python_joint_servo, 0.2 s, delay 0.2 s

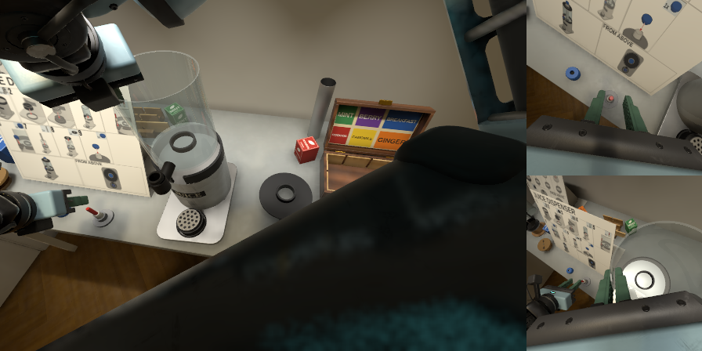R joints 153 5 -112 100 -92 65 91, 522 42 340, 62 5 -78, 7 -100 -1, 6. L joints 89 57 -78 114 -128 64 47, 550 251 115, 53 -14 -84, -25 -97 0, 33. Torso joints 444. Base. Camera 154 -34 545, 49 -27 -83, -48 -88 0
right.servo_j([2.667, 0.090, -1.962, 1.738, -1.605, 1.133, 1.595])
right.gripper.move(0.006)
left.servo_j([1.551, 1.002, -1.353, 1.990, -2.226, 1.114, 0.812])
left.gripper.move(0.033)
torso.move(0.444)
base.move(0.000, 0.000, 0.000)

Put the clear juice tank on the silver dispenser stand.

right.servo_j([2.651, 0.072, -1.997, 1.759, -1.639, 1.108, 1.640])
right.gripper.move(0.000)
left.servo_j([1.551, 1.002, -1.353, 1.991, -2.226, 1.114, 0.813])
